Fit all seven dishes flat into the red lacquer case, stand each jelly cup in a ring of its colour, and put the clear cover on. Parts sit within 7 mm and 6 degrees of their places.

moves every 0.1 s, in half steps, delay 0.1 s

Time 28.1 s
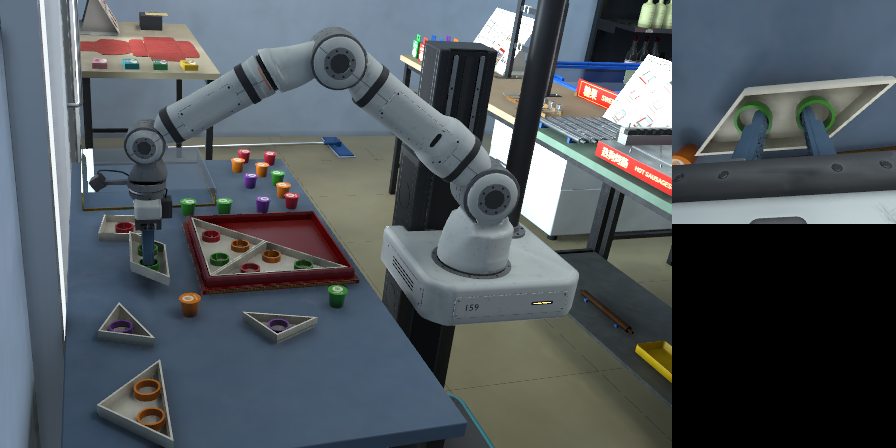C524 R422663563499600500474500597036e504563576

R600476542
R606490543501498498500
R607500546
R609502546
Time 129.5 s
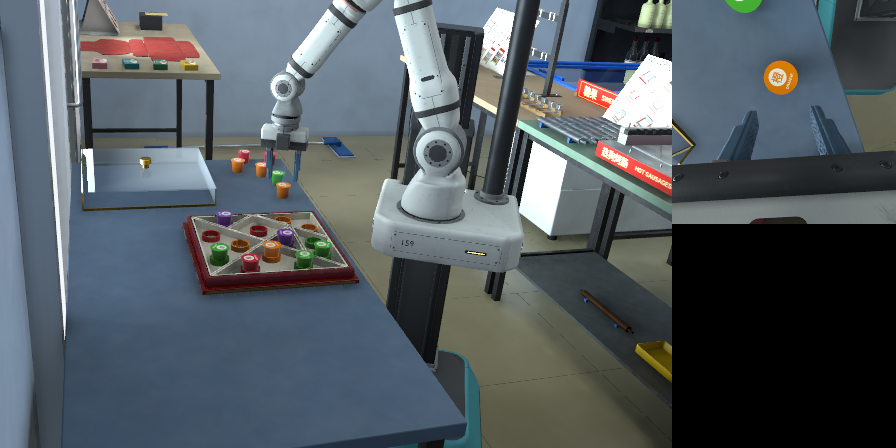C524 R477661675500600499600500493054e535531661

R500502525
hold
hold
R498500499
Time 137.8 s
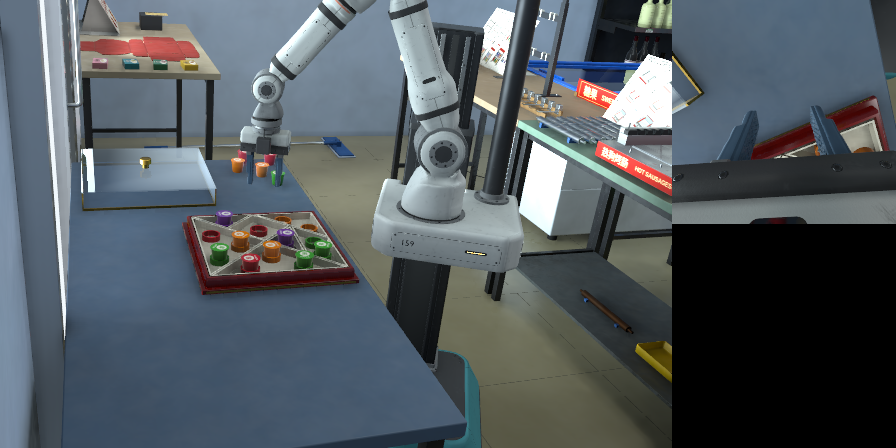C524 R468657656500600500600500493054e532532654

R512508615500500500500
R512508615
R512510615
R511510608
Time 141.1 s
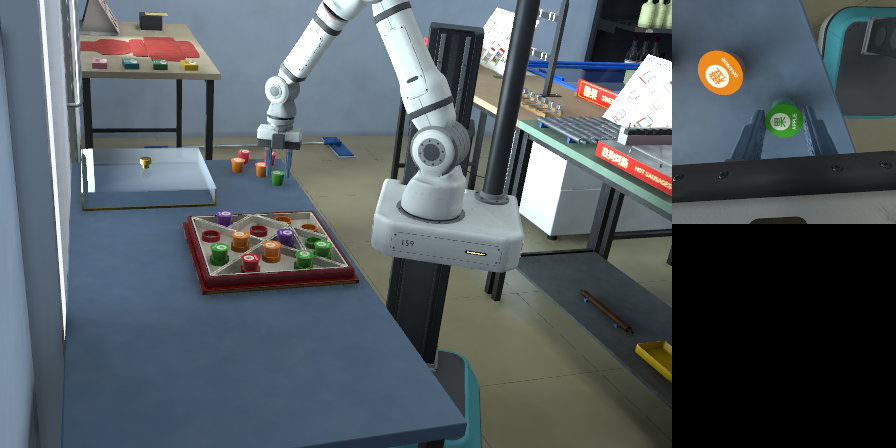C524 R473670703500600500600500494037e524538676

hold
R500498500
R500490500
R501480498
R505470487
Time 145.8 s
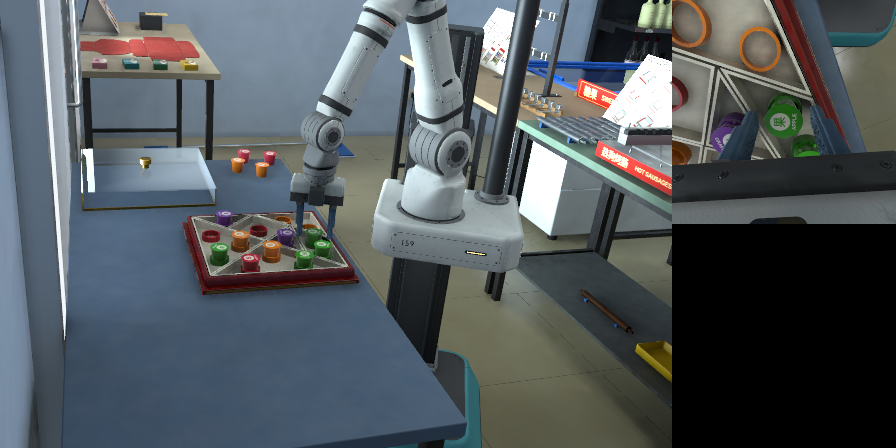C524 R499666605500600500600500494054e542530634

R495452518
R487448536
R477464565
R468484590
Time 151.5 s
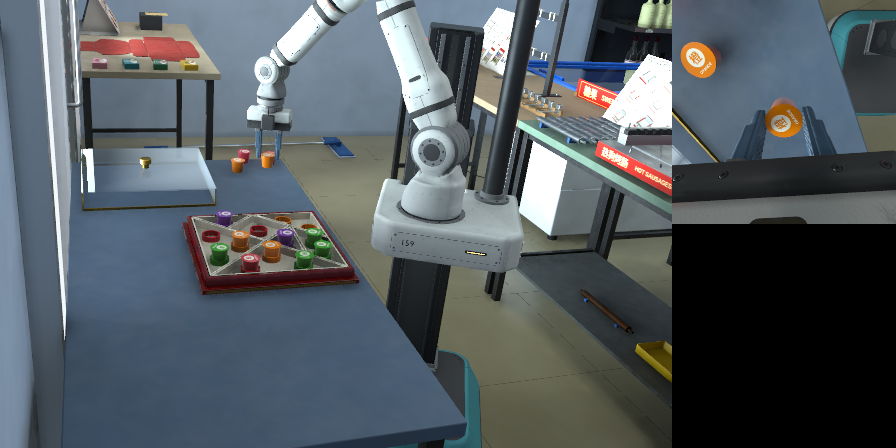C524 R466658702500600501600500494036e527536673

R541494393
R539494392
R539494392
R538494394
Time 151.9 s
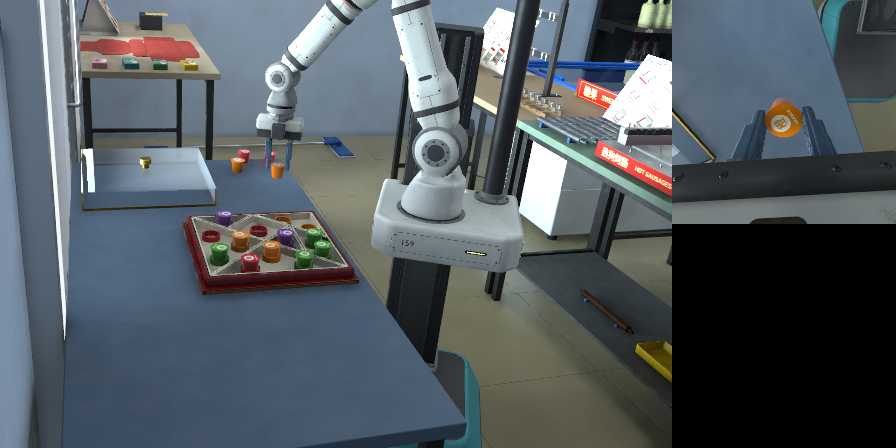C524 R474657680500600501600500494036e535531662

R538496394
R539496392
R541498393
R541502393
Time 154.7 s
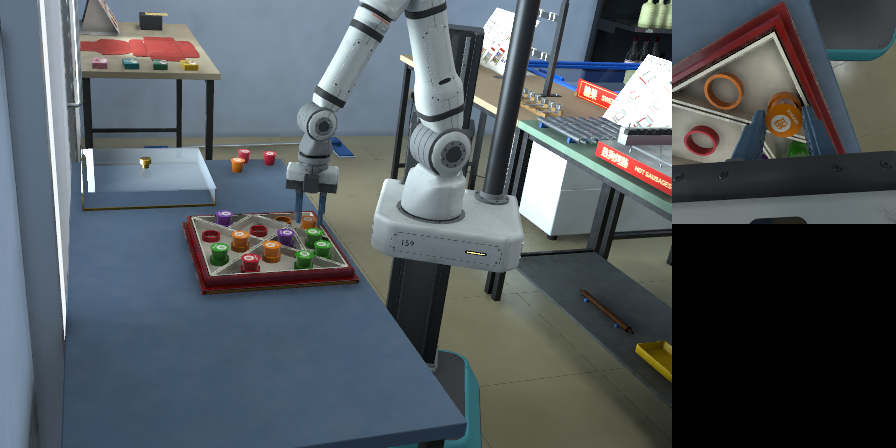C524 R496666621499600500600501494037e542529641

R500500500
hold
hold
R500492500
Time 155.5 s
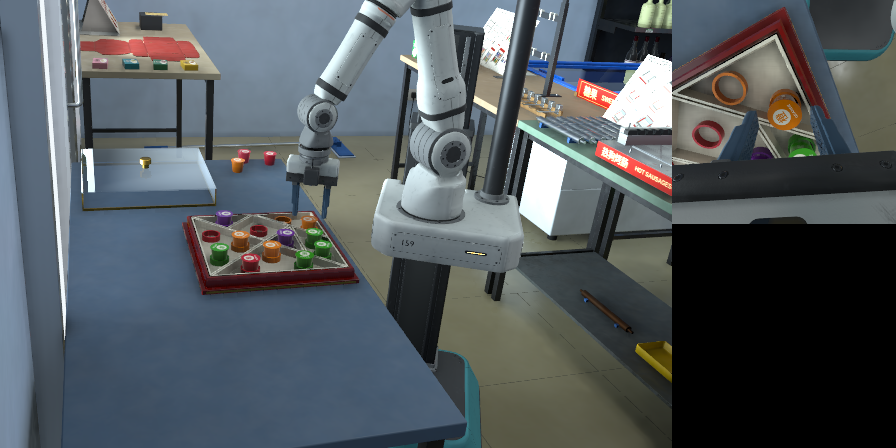C524 R496660622499600500600501494053e546528643

R458476580
R448494597
R445502604
R445504604
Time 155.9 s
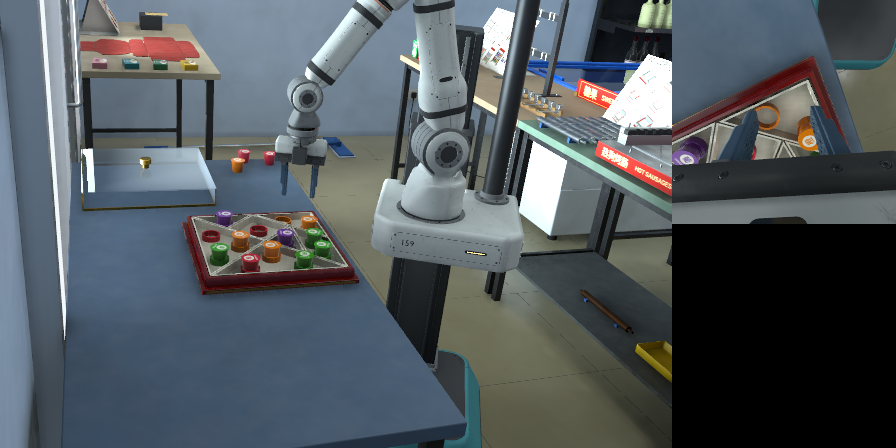C524 R487656638500600500600500494053e548527648

R444504606
R444504606
R444506606
R444506606
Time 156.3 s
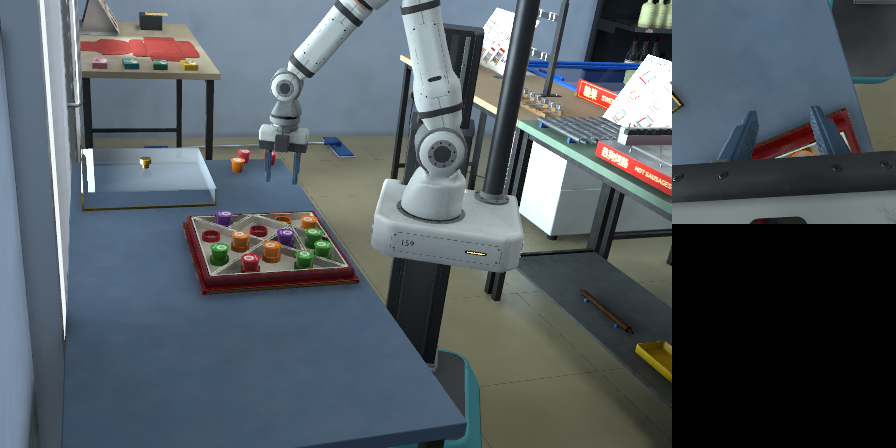C524 R476656660500600500600500494053e540529654

R444508606
R444508606
R444508606
R444508606
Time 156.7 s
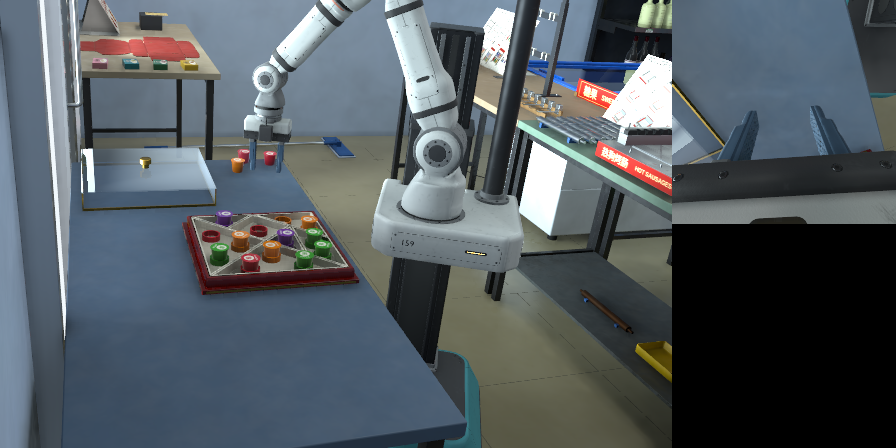C524 R465658681500600500600500494053e530533662

R445508604
R445510604
R444510606
R448510599500500500500
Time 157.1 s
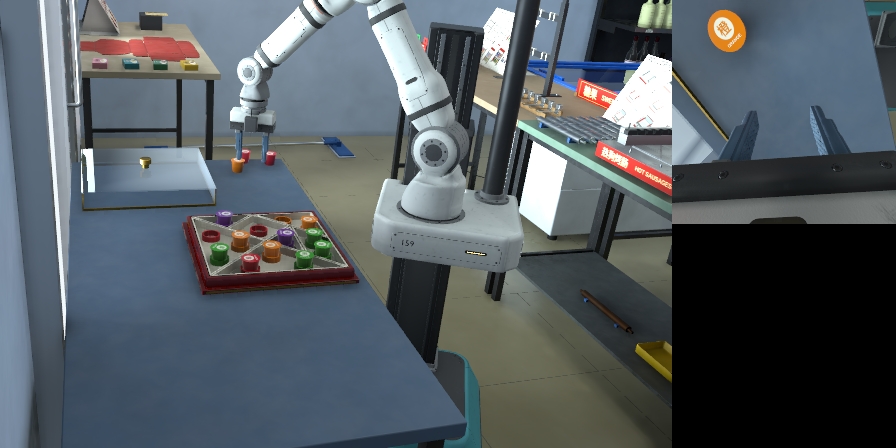C524 R454659702500600500600500494053e520539672

R454508587
R464506567
R474504549
R485504528
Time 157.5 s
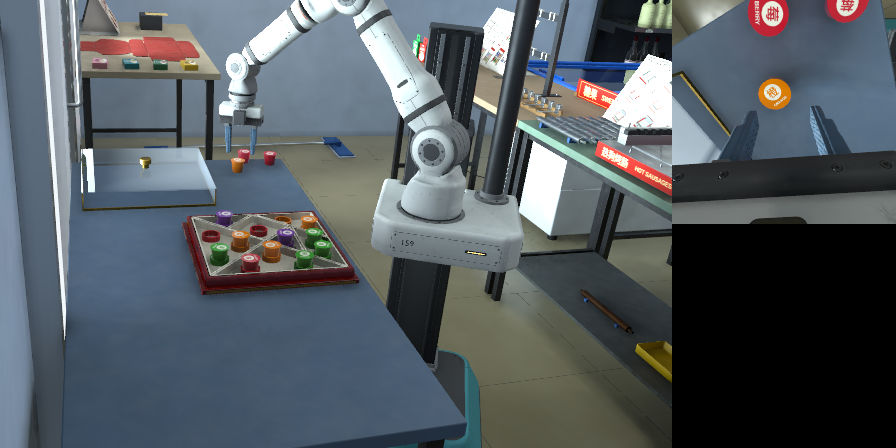C524 R445661718500600500600500494053e512547682

R493502512
hold
hold
hold
R499512502500498500500
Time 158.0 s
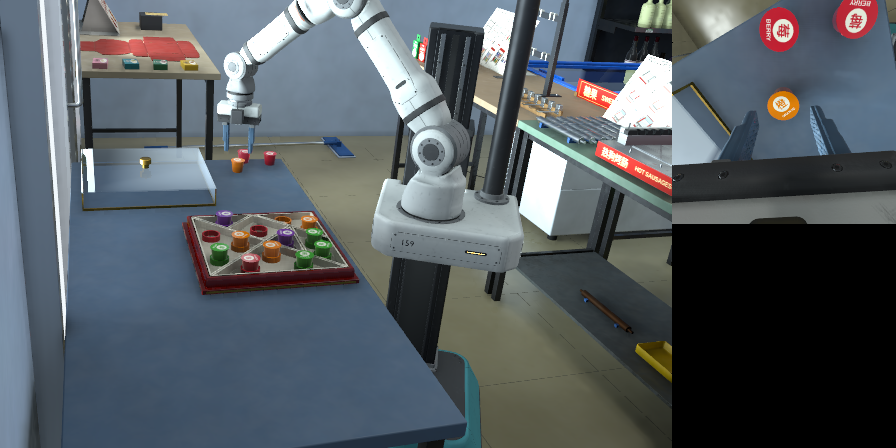C524 R444661721500600500600500494053e511549684

R499524502
R499534502
R500534500
R501530498
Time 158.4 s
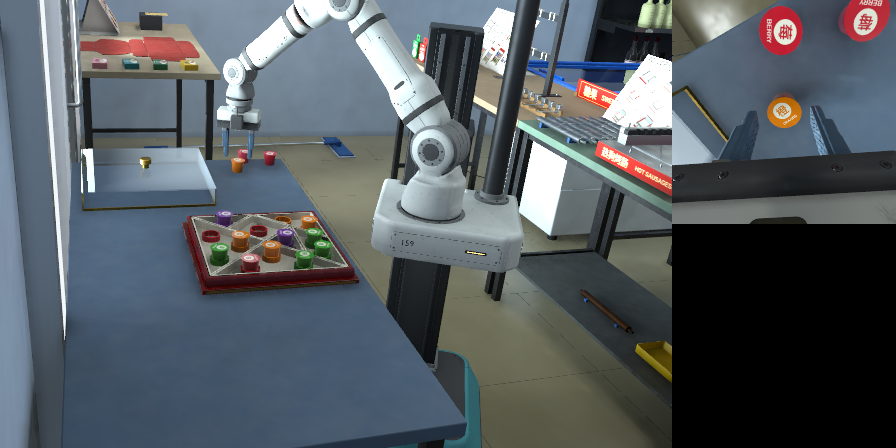C524 R444666721500600500600500495053e509551685

R500520500
R500510500
R500504500
hold
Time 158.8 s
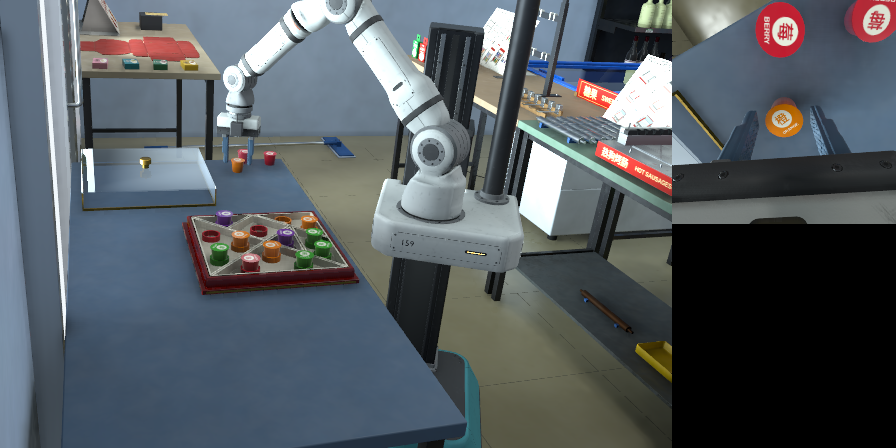C524 R444669721500600500600500495053e507553686

hold
hold
R500500500500500500477
hold
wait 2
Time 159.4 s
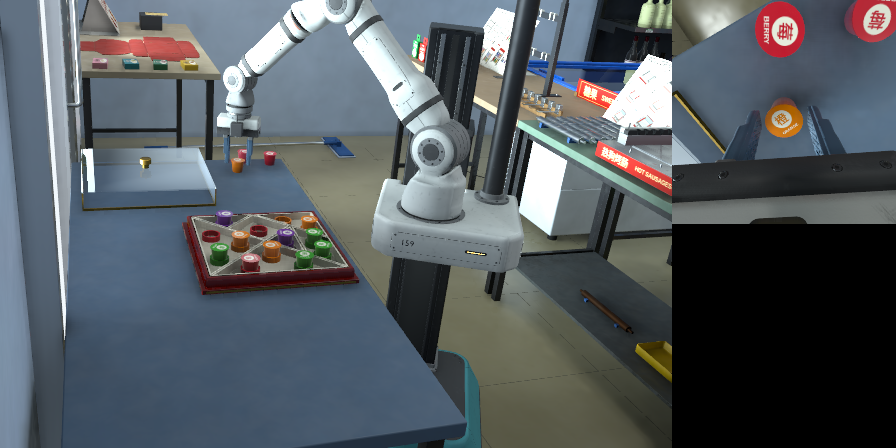C524 R444670721500600500600500495043e507553686

hold
hold
R500494500
R500484500
R502474492
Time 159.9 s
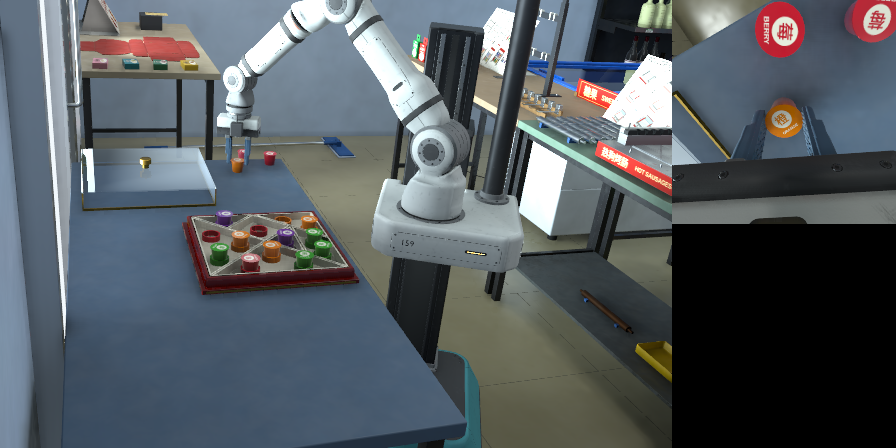C524 R444669721500600500600500495036e507553686

R508468481
R516468461
R525474441
R531482419
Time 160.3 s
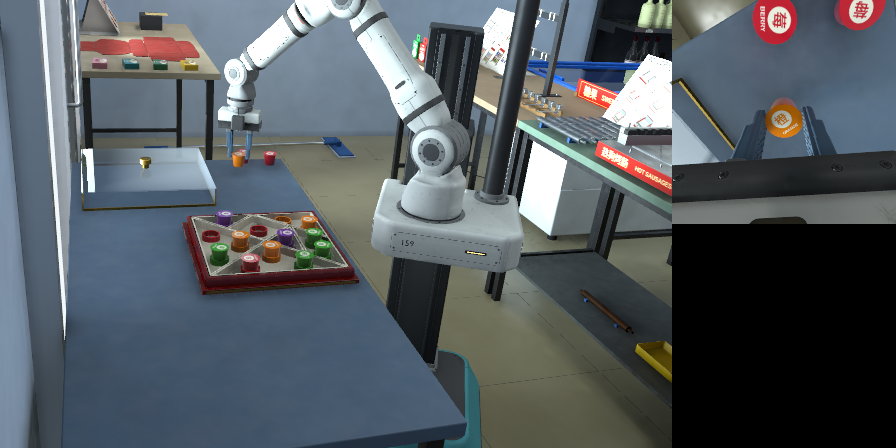C524 R445664718500600500600500495036e511549683

R536486406
R539488401
R542490400
R542490400
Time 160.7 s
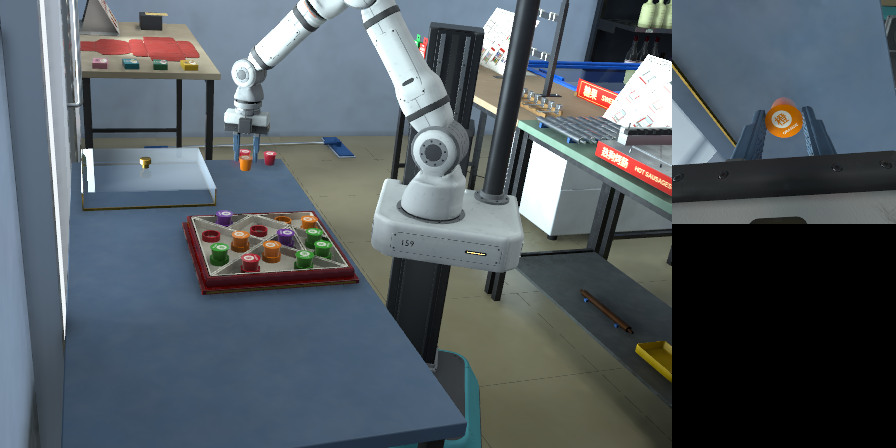C524 R452661700500600500600500495036e517541673

R542490400
R542490400
R539492401
R540492399
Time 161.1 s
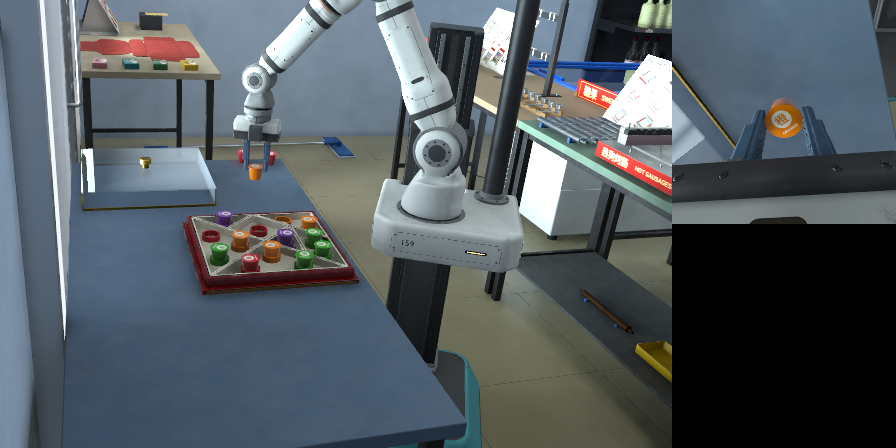C524 R461659680500600500600500495036e525535663

R540492399
R540492399
R539494401
R541496402
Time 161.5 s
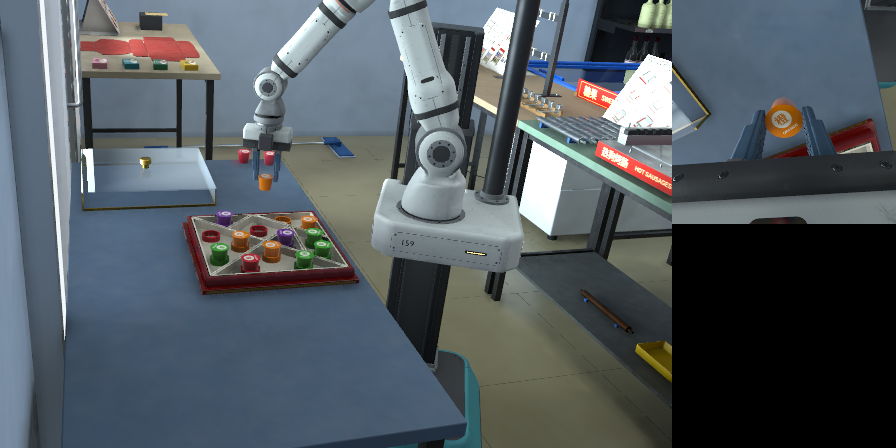C524 R469658659499600500600501495036e532531655

R542500400500500500500
R537502404
R532506418
R525506436
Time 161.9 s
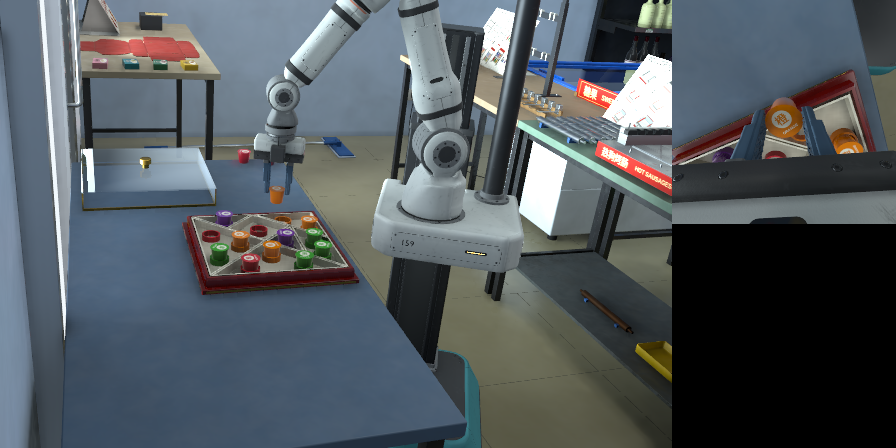C524 R477657639499600501600501495036e538529648

R516506457
R510504473
hold
hold
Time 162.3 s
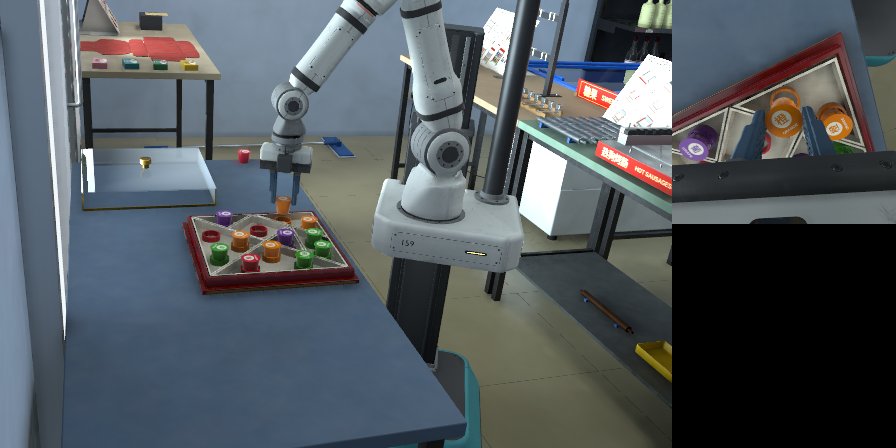C524 R481659629499600500600501495036e539529645

hold
hold
R500500500
R500506500
R499518502
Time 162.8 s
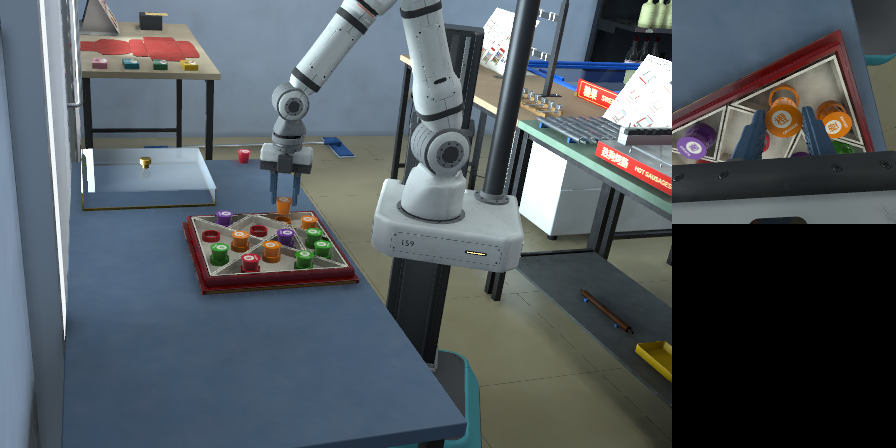C524 R481659629499600500600501495036e539529644

R499526502
R499530502
R500526500
R500518500
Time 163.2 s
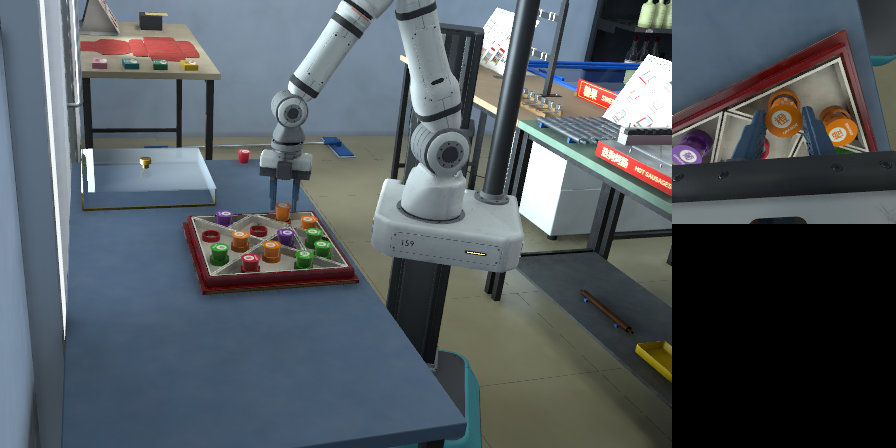C524 R481663629500600500600500495036e535531643

R500510500
R500504500
hold
hold
R500502500500500500518
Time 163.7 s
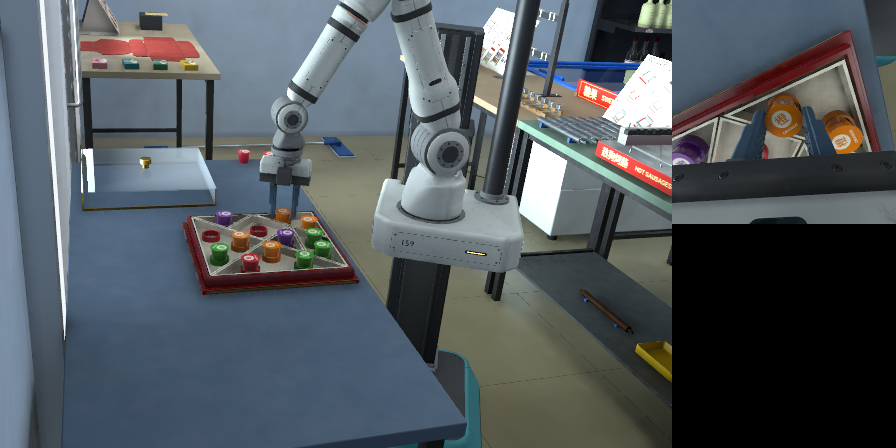C524 R481666629500600500600500495036e533532643

hold
hold
hold
hold
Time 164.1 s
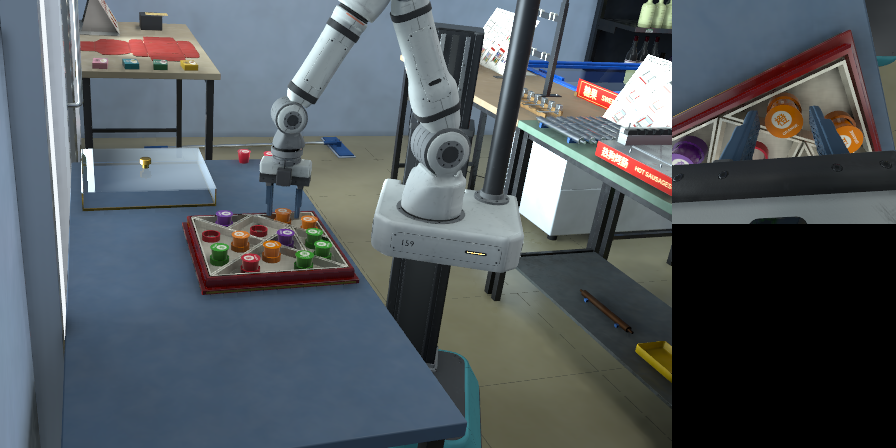C524 R481666629500600500600500495054e533532643

hold
R500490500
R500474500
R499458511
R496448529500498500500
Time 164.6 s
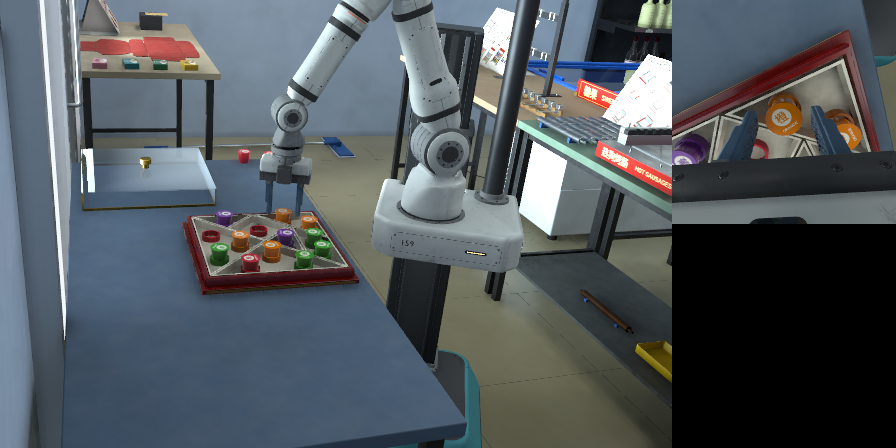C524 R481664629499600500600501495054e535531643

R490456558500496500500
R487474588500492500500
R485494610501490498500
R483500618501490498500
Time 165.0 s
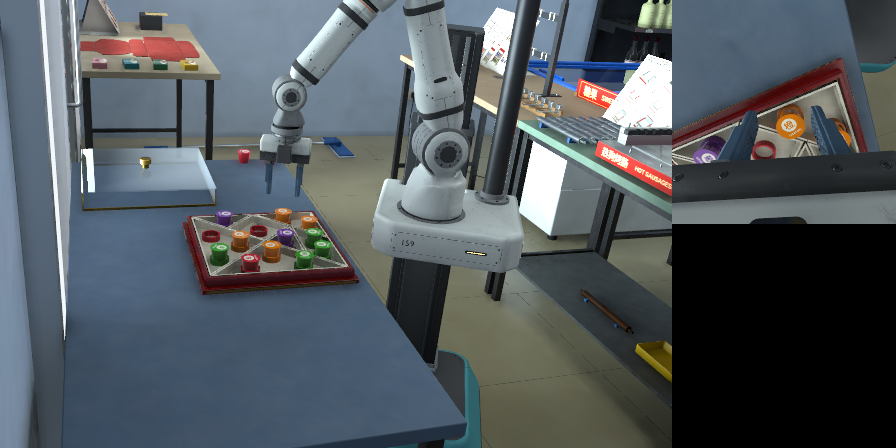C524 R479656640499600500600501498054e541528649

R483504618500490500500
R481504617502490501500
R482506619502490501500
R482506619503490499500
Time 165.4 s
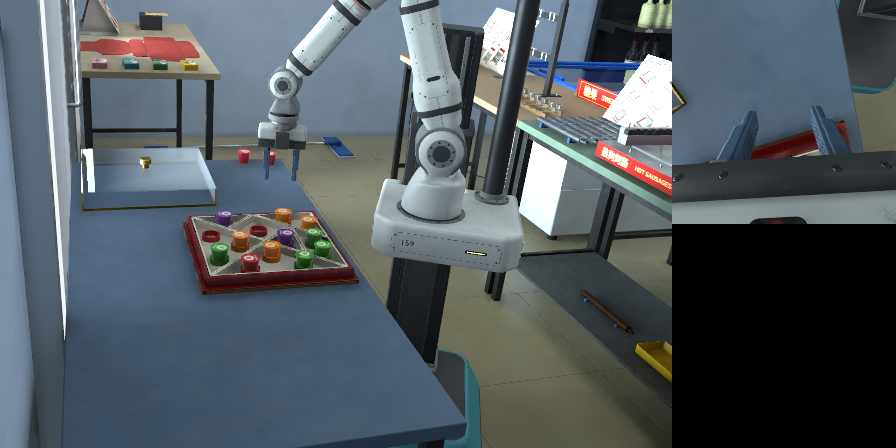C524 R476656663500600499600500505054e539529656

R482506619503492499500
R483506618502490501500
R483508618500490500500
R482508619500490500500
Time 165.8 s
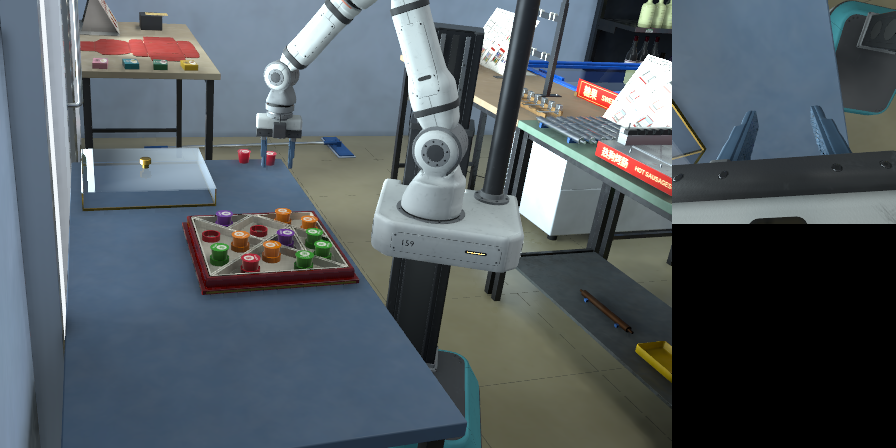C524 R472657687500600500599500511054e533532665

R480510619503490499500
R480510619502490501500
R483510618502490501500
R482510619502492501500
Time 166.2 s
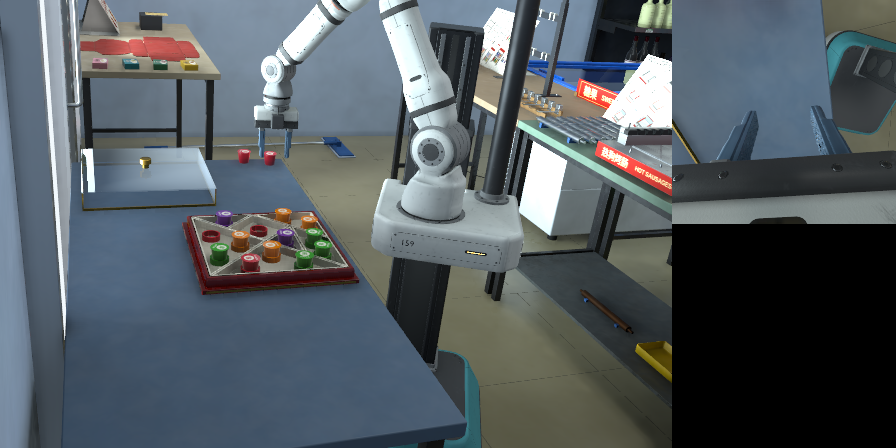C524 R469658711500600500598500518054e527537677

R482508611503492499500
R485508596501492498500
R489506576500494500500
R492506554502496501500
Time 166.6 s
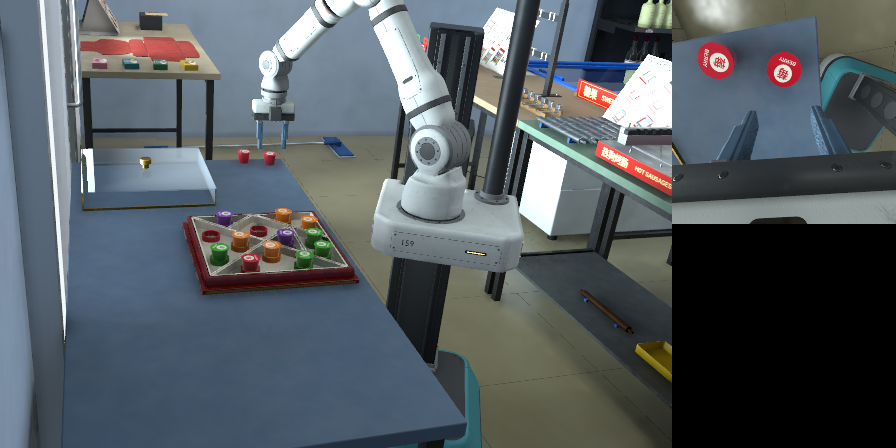C524 R465660733500600500597500524054e522544689

R494504533502496501500
R497502514
hold
hold
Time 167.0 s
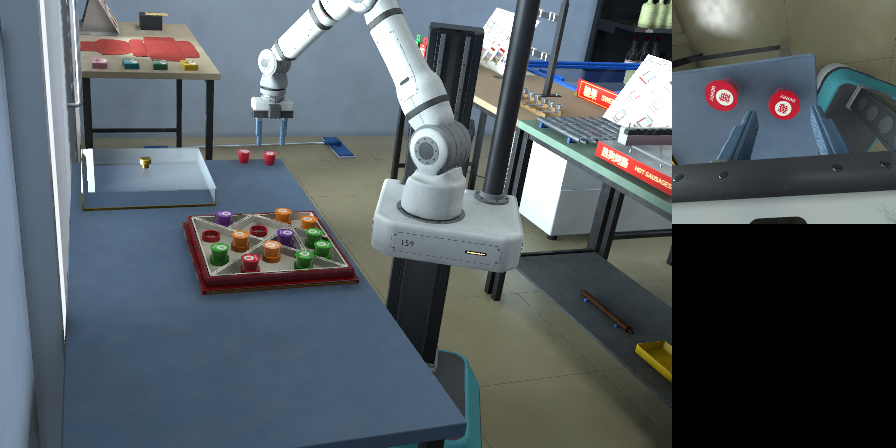C524 R464661741500600500596500526054e521547693

hold
R500512500
R500524500
R500534500
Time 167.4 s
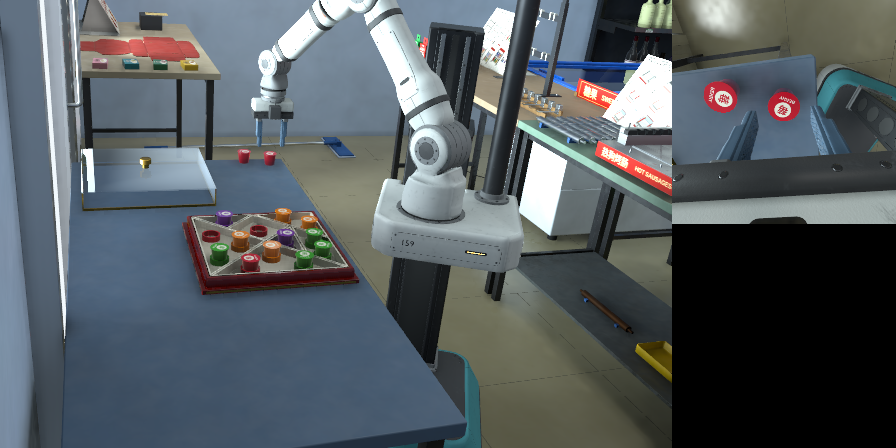C524 R464662741500600500597500526054e521547693

R500532500
R500526500
R500520500
hold
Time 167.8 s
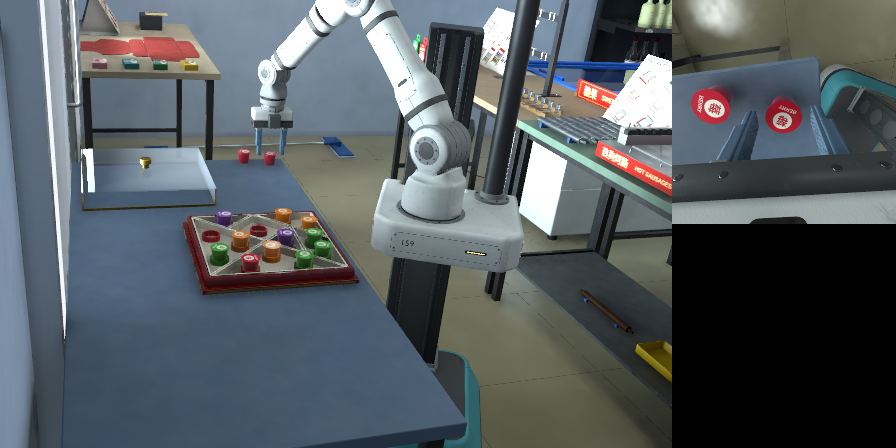C524 R464668741500600500597500526054e518549695

R500504500
hold
hold
R500500500500500500477
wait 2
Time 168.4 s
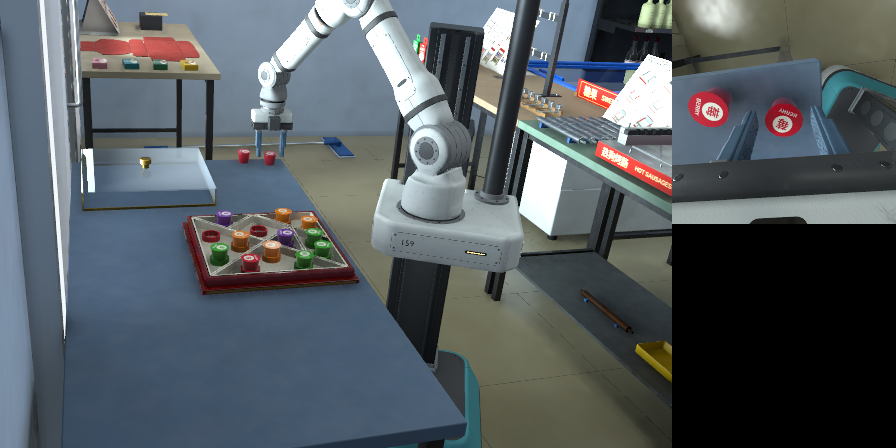C524 R464669741500600500597500526054e518550696

hold
hold
hold
R501494498
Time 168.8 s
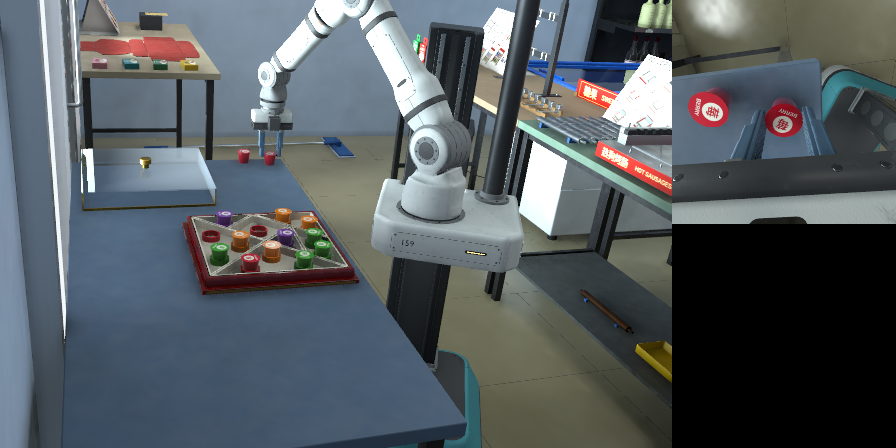C524 R464669741500600500597500526037e518550696

R501484498500500500494
R499470497
R498458495
R500454475
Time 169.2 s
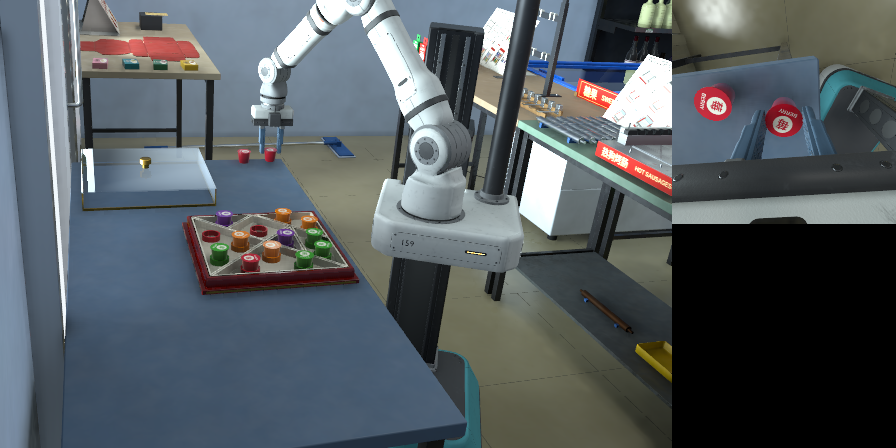C524 R464666741500600500597500526037e519549695

R502458445
R503468413
R504480394
R505488385
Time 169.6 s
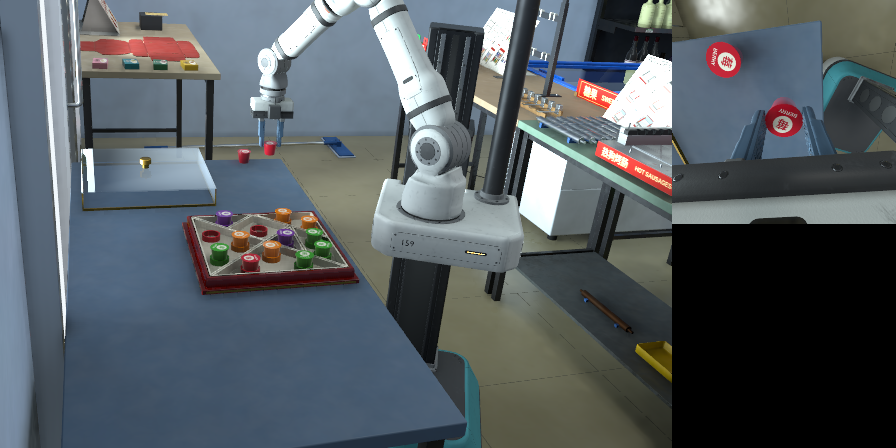C524 R465658729499600501597500526037e523543687

R504492382
R504492382
R504492382
R505490383
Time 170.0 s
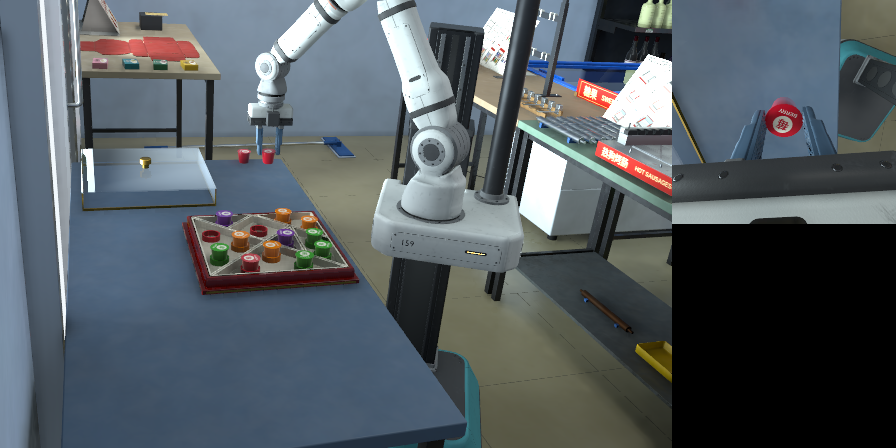C524 R465656705500600501597500526037e527537675

R505492383
R504492382
R503494384
R503494384
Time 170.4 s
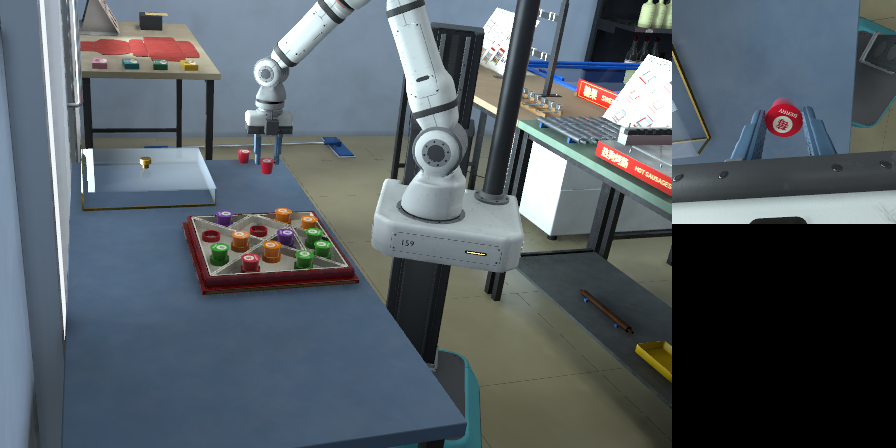C524 R466655681499600501597500526037e531533664

R504494382
R504492382
R504494382
R503496384
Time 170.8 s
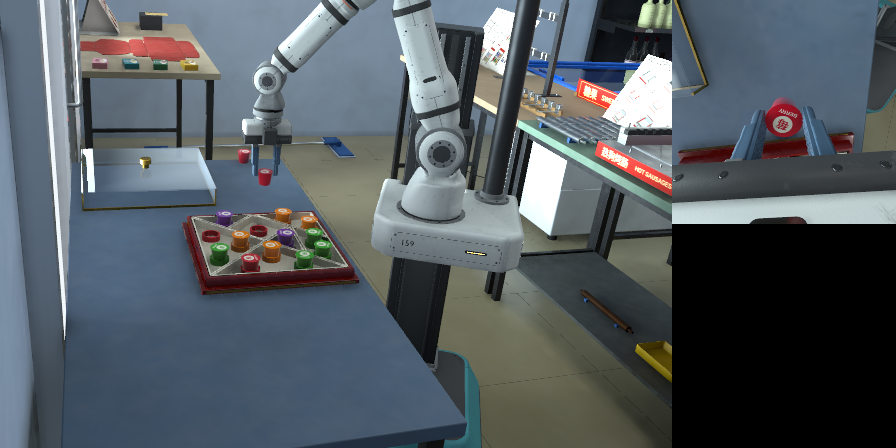C524 R467654657499600501597500526037e534531655

R501496383
R502498381500500500500
R502500381
R502510390
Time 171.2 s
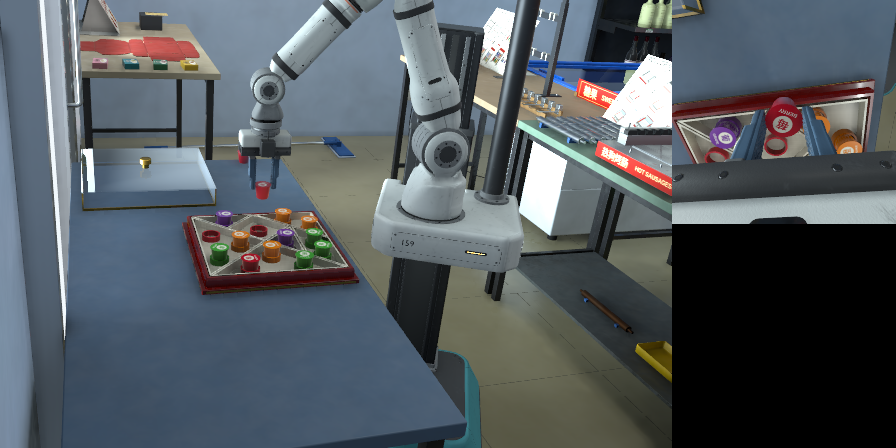C524 R468653634499600501597500526037e535531647

R501522408
R501526430
R498524452
R499516472
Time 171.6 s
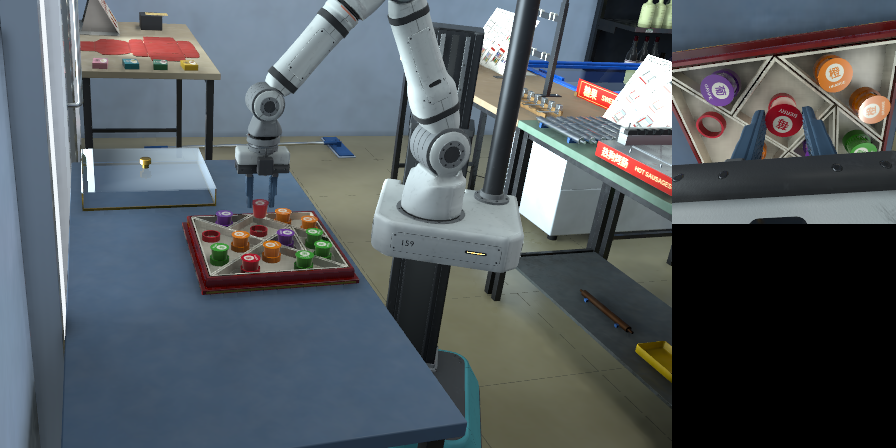C524 R469657616500600501597500526037e531533639

R499508488
hold
hold
R501510503
R501520503
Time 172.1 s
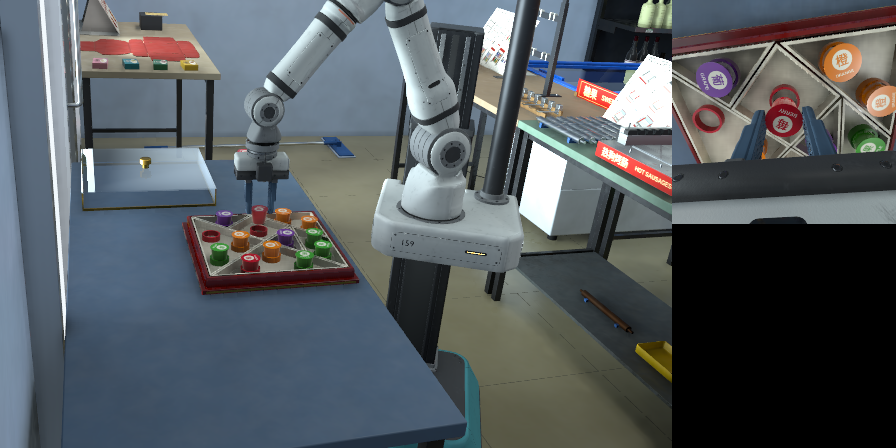C524 R469659614500600500597500526037e529534637

R501528503
R502528501
R502524501
R500514500
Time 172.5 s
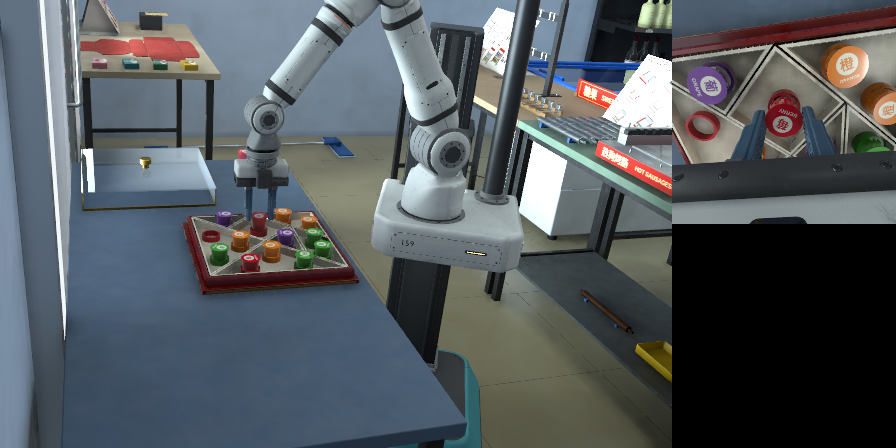C524 R469664614500600500597500526037e526535636

R498506499
hold
R500500500
hold
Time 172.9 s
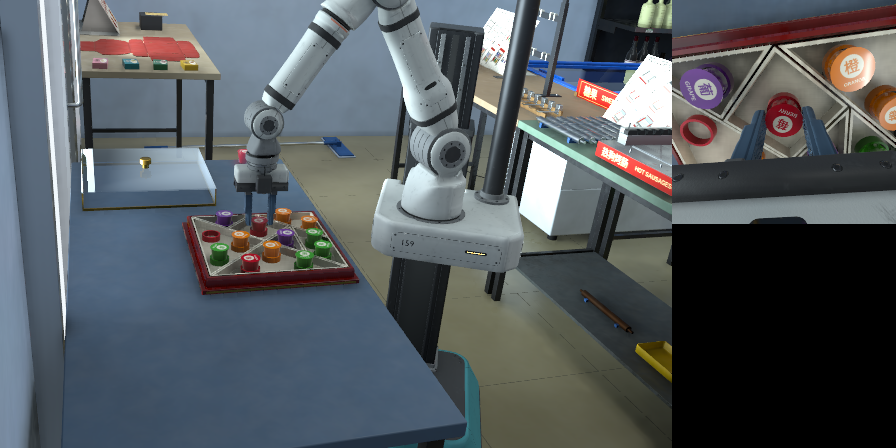C524 R469666614499600500597500526037e525536636

hold
R500500500500500500517
hold
hold
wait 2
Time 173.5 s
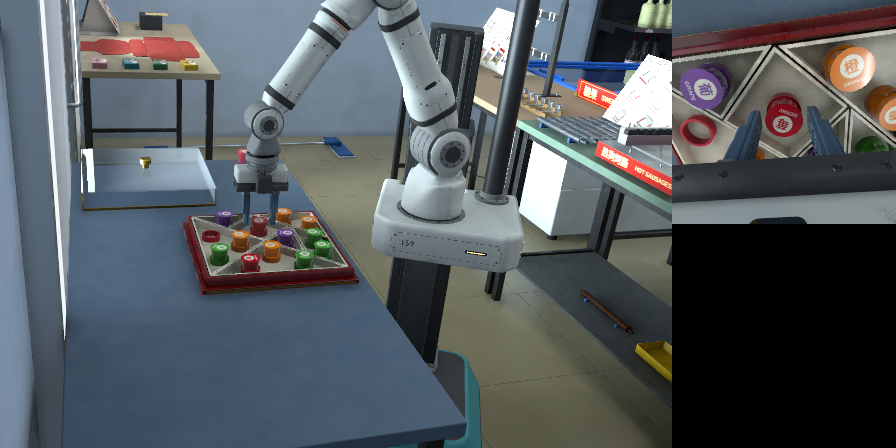C524 R469666614499600500597500526051e525536636

hold
R500492500
R500478500
R497462510
